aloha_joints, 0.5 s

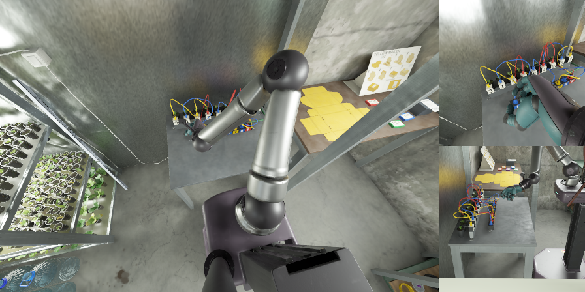R joints 19 45 51 128 38 -54 13, 521 192 238, 43 57 -70, 80 -61 0, 12, tips 17 28 106, 18 66 108, 7 44 74, -10 40 66, -21 40 59. Torso joints 746. Base. Head -12 58. Camera 9 139 857, 52 -11 -85, -21 -98 0
[0.328, 0.789, 0.895, 2.239, 0.665, -0.949, 0.221, 0.12, 0.017, 0.028, 0.106, 0.018, 0.066, 0.108, 0.007, 0.044, 0.074, -0.010, 0.040, 0.066, -0.021, 0.040, 0.059, 0.746, 0.000, 0.000, 0.000, -0.217, 1.013]

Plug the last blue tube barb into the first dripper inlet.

done
